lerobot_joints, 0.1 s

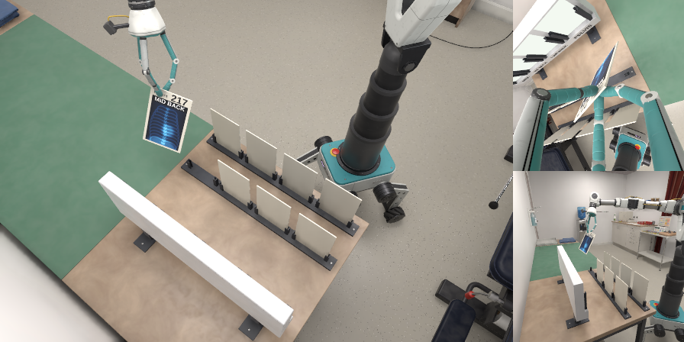R joints 97 7 -100 29 -57 79 -47, 746 68 356, 5 43 -90, -38 -83 -42, 0, tips 0 -6 199, 2 4 199, -5 4 198. Torso joints 417. Base. Camera 685 795 1103, -13 -50 -86, -96 26 0
{"j1.pos": 97.1, "j2.pos": 6.7, "j3.pos": -99.7, "j4.pos": 29.4, "j5.pos": -56.8, "j6.pos": 78.6, "j7.pos": -46.8, "grip.pos": 0, "thumb_x.pos": 0.0, "thumb_y.pos": -6.4, "thumb_z.pos": 198.6, "index_x.pos": 2.4, "index_y.pos": 3.9, "index_z.pos": 198.7, "middle_x.pos": -5.1, "middle_y.pos": 3.7, "middle_z.pos": 198.2, "t1.pos": 416.5, "forward.pos": 0.0, "left.pos": 0.0, "turn_left.pos": 0.0}

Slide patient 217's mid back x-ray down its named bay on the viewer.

{"j1.pos": 99.9, "j2.pos": 7.3, "j3.pos": -101.0, "j4.pos": 33.2, "j5.pos": -59.4, "j6.pos": 81.3, "j7.pos": -53.6, "grip.pos": 16, "thumb_x.pos": 0.0, "thumb_y.pos": 14.6, "thumb_z.pos": 189.7, "index_x.pos": -20.8, "index_y.pos": -11.9, "index_z.pos": 184.9, "middle_x.pos": 19.0, "middle_y.pos": -10.9, "middle_z.pos": 185.9, "t1.pos": 416.5, "forward.pos": 0.0, "left.pos": -0.2, "turn_left.pos": 0.0}
